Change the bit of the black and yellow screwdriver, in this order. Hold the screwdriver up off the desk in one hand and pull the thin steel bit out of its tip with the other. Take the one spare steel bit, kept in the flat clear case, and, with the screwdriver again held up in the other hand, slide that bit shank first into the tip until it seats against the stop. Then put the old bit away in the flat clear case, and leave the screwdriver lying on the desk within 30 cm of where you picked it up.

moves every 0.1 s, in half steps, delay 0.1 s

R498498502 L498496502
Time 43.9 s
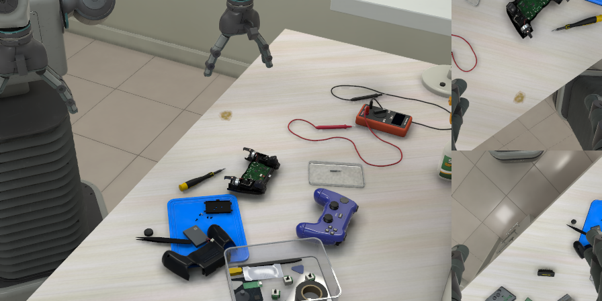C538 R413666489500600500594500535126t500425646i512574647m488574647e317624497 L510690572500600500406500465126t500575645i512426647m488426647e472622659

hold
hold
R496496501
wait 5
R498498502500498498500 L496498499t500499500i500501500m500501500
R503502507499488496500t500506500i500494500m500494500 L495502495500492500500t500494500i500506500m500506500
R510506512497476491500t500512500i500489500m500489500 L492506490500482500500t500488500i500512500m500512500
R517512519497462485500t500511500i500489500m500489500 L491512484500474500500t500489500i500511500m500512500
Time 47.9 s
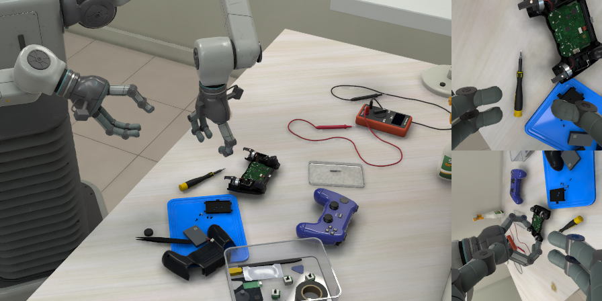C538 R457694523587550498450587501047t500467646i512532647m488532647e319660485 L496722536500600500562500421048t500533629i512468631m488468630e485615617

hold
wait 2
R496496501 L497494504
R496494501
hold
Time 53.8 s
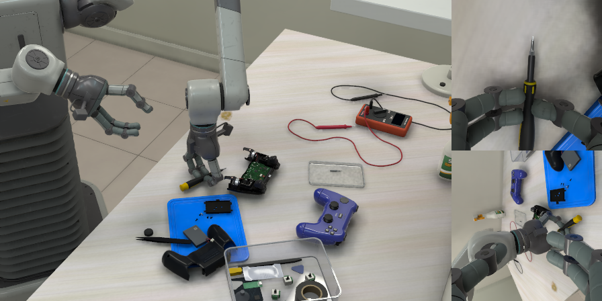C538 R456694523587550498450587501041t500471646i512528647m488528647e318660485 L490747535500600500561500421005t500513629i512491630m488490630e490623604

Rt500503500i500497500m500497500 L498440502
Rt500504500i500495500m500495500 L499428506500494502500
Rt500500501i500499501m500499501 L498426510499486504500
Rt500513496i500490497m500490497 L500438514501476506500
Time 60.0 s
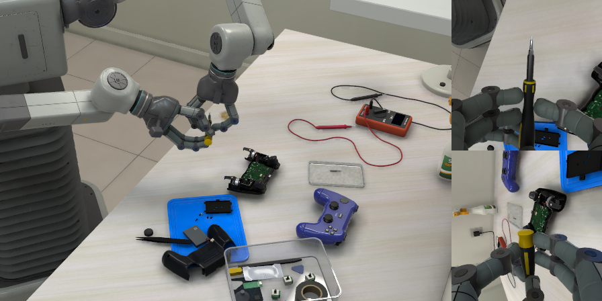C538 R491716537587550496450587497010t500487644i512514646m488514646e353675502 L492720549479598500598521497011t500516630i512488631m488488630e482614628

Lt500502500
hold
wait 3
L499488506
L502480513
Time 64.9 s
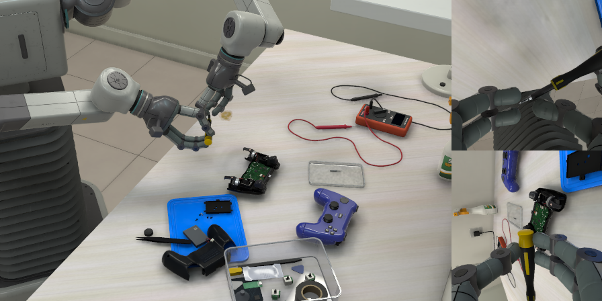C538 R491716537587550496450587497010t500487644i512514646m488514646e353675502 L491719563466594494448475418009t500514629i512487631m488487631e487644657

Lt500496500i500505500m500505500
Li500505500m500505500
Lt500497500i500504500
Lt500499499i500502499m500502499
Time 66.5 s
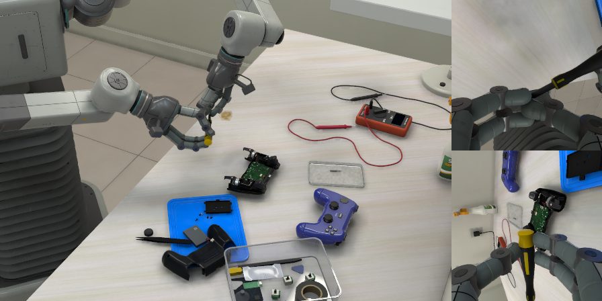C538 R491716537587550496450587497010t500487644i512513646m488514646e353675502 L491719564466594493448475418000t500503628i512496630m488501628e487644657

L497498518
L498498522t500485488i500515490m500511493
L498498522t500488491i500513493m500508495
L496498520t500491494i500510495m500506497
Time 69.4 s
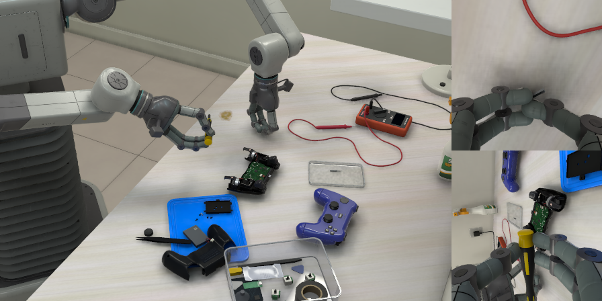C538 R491716537587550496450587497010t500487644i512513646m488514646e353675502 L527746583500600499549500413000t500504629i512497631m488500630e487635651

hold
hold
hold
Lt500493495i500507496m500504497
Lt500500498i500500498m500498499
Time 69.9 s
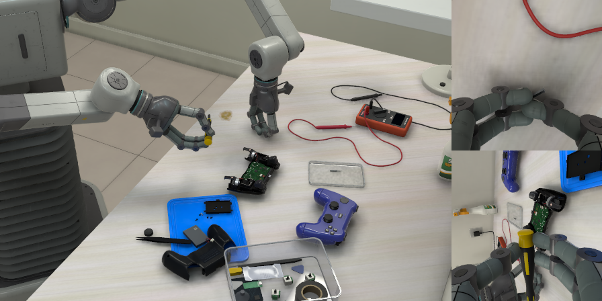C538 R491716537587550496450587497010t500487644i512513646m488514646e353675502 L527748583500600500548499413000t500504629i512497631m488500630e487636651

Lt500508500i500493499m500490500
Lt500510501i500490500m500488501
Lt500509501i500490501
Li500494501
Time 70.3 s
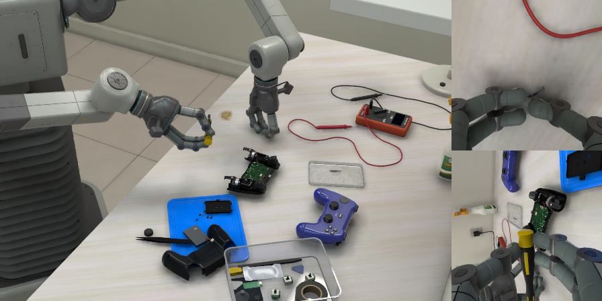C538 R491716537587550496450587497010t500487644i512513646m488514646e353675502 L527748583500600499548499412004t500511629i512490630m488490630e487636651

Li500498500
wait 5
L498492500
L500482498
L505466495
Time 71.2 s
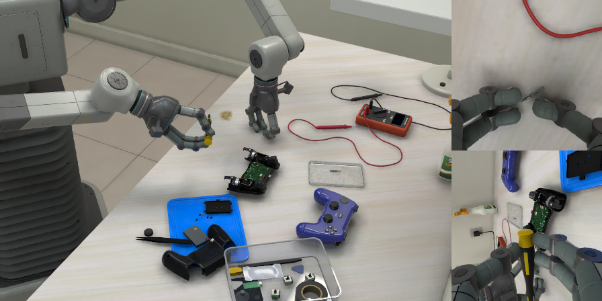C538 R491716537587550496450587497010t500487644i512513646m488514646e353675502 L527747583500600499548499412011t500514629i512487631m488487631e487636651

L512448492500502500500
L521440485500512500500
L530442479500526500500
L535456474500544500500
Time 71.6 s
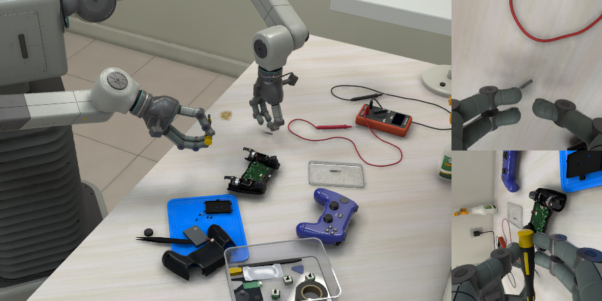C538 R491716537587550496450587497010t500487644i512513646m488514646e353675502 L530738581500600499545499411011t500514629i512487631m488487631e486634652

L537476472500560500500
L537488472500572500500
L537494472500578498500
L539496473500580498500
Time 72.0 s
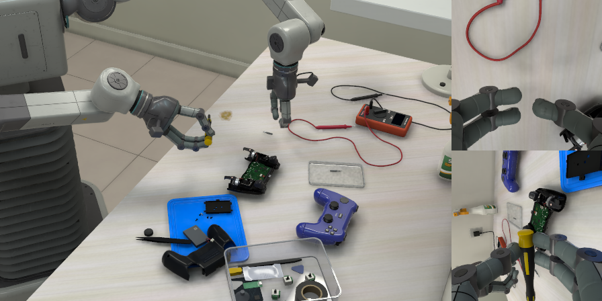C538 R491716537587550496450586497010t500487644i512513646m488514646e353675502 L539733574499600499505499400011t500514629i512487631m488487631e490640649

L538496470500582498500e531566473
L537494472500580498500
L540494471500582498500
L539494473500582500500
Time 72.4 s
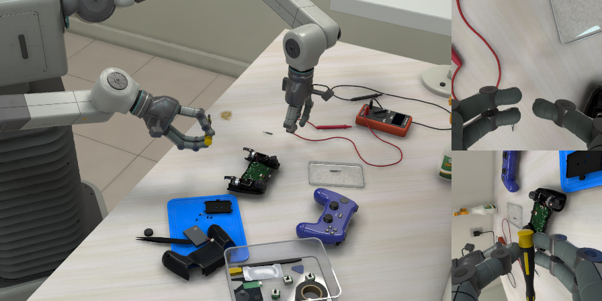C538 R491716537587550496450586497010t500487644i512513646m488514646e353675502 L548732568500600500448500414011t500514629i512487631m488487631e496651645

L537496472500582500500
L537496472500580498500
L537496472500580498500
L537494472500580498500
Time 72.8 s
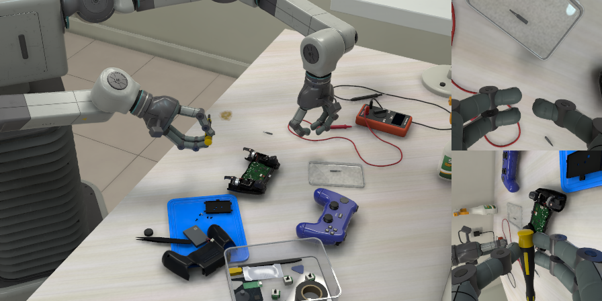C538 R491716537587550496450587497010t500487644i512513646m488514646e353675502 L557732562500600500409500459011t500514629i512487631m488487631e500665637

L537494472500580498500
L536496472500574498500
L533502473500562498500
L529508477500544498500
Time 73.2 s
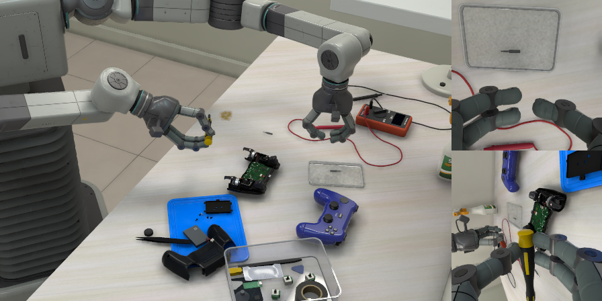C538 R491716537587550496450586497010t500487644i512513646m488514646e353675502 L564732556500600500400500509011t500514629i512487631m488487631e502679626

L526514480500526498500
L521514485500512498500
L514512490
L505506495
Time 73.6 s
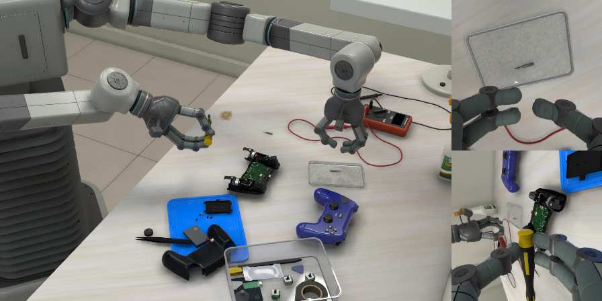C538 R491716537587550496450587497010t500487644i512513646m488514646e353675502 L572735551500600500407500537011t500514629i512487631m488487631e502684615

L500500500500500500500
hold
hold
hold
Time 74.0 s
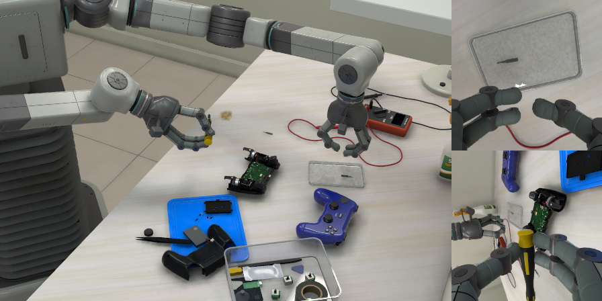C538 R491716537587550496450587497010t500487644i512513646m488514646e353675502 L573737550500600500407500537011t500514629i512487631m488487631e502684613

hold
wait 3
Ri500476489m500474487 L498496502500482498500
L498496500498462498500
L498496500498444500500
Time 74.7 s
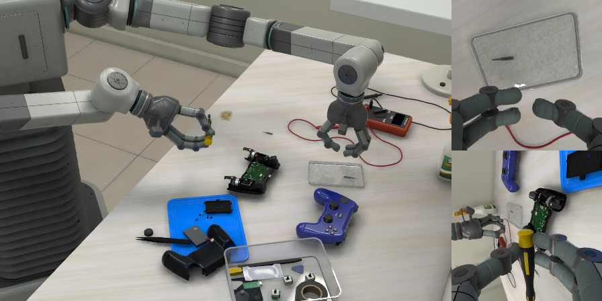C538 R491716537587550496450587497010t500487644i512513646m488514646e353675502 L573737550500600500405500532011t500514629i512487631m488487631e502684613

L500496500498428500500
L500496498498422498500
L501496496496418497500
L500496498496416499500
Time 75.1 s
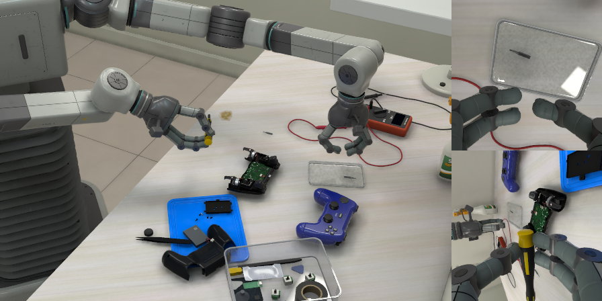C538 R491716537587550496450587497010t500487644i512513646m488514646e353675502 L574737549501600499401501484011t500514629i512487631m488487631e502685612

L502498498496414499500
L502498498496416499500
L500496498496416499500
L500496498496416501500
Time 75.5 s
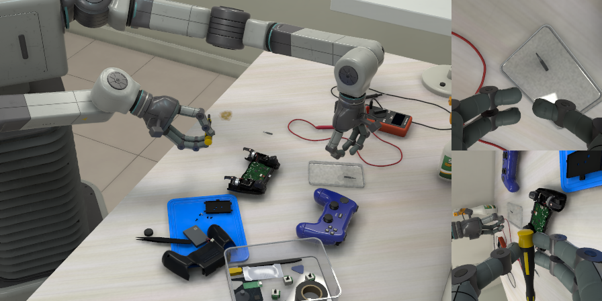C538 R491716537587550496450587497010t500487644i512513646m488514646e353675502 L575737548502600498424500435011t500514629i512487631m488487631e502685612

L500496498496416501500
L500496498496418501500
L500496498496418501500
L500498498496414501500
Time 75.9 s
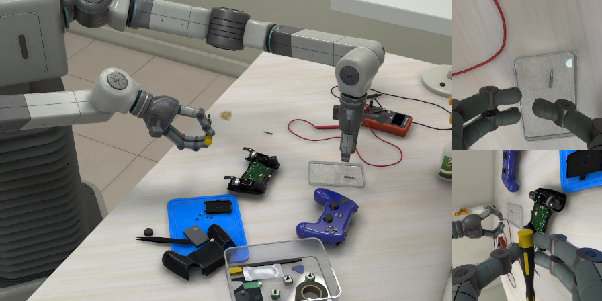C538 R491716537587550496450587497010t500487644i512513646m488514646e353675502 L576737547503600497482497402011t500514629i512487631m488487631e502685611

L500498498496416501500
L500496498494418501500
L500496498494418501500
L500496498494418501500
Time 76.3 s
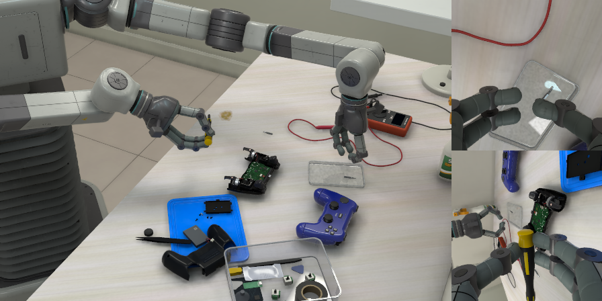C538 R491716537587550496450587497010t500487644i512513646m488514646e353675502 L577737546504600495544494410011t500514629i512487631m488487631e502686610

L500496498493416503500
L500496498493418503500
L500496498493416503500
L500496498493416503500
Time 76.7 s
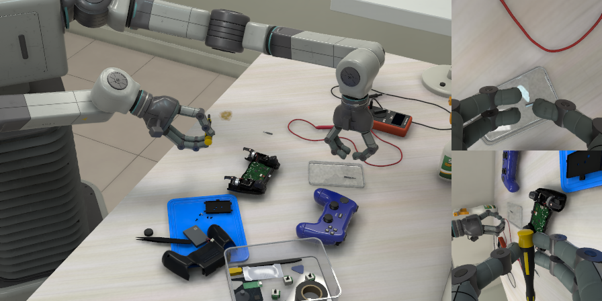C538 R491716537587550496450587497010t500487644i512513646m488514646e353675502 L578737545506600494583492445011t500514629i512487631m488487631e502686610

L500496498493418505500e495510481
L500498498493416505500
L498498498493416505500
L500496498491416503500
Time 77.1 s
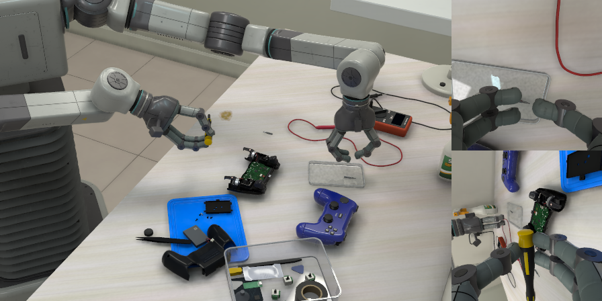C538 R491716537587550496450587497010t500487644i512513646m488514646e353675502 L579738544507600493599494512011t500514629i512487631m488487631e502688609

L500496498491416505500
L500496498491418505500
L500496498491416505500
L500498498491418505500
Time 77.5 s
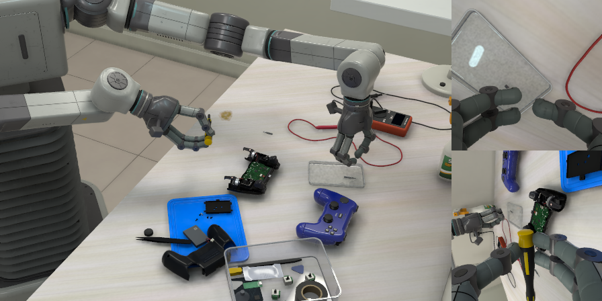C538 R491716537587550496450587497010t500487644i512513646m488514646e353675502 L580738543508599491574500567011t500514629i512487631m488487631e501688608

L500498498491418506500
L500496498491418506500
L500496498491416506500
L500496498491418506500e495508481
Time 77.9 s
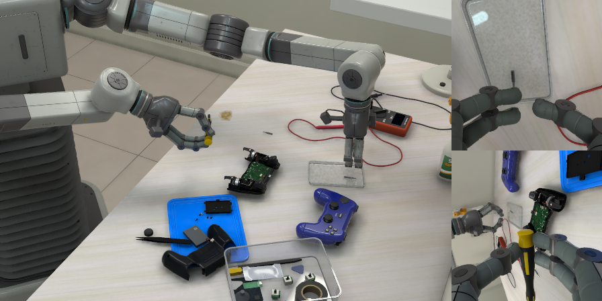C538 R491716537587550496450587497010t500487644i512513646m488514646e353675502 L581738542509599490521507597011t500514629i512487631m488487631e501689607

L500496498489418506500
L500498498489418506500
L500496500491426506500
L498494500493440505500
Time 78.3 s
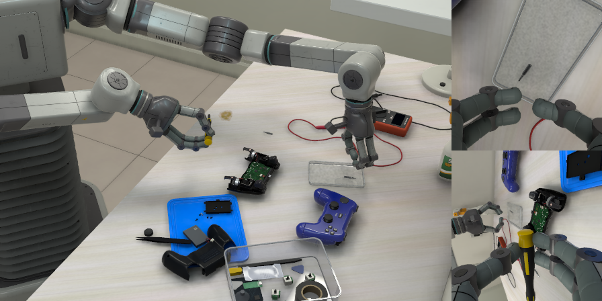C538 R491716537587550496450587497010t500487644i512513646m488514646e353675502 L582738542511599489462514591011t500514629i512487631m488487631e501691606

L498494500493456503500
L498496500496476501500
hold
hold
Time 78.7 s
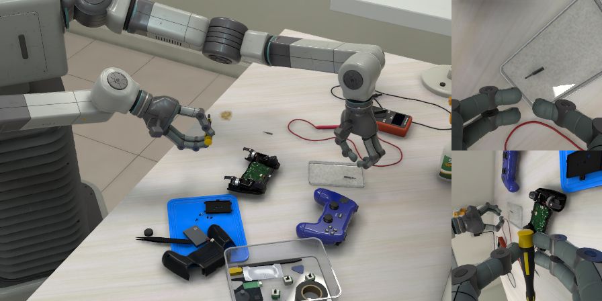C538 R491716537587550496450587497010t500487644i512513646m488514646e353675502 L582738541511599488433516573011t500514629i512487631m488487631e501691606

L495496503
hold
L496496501
L492504499500498500500
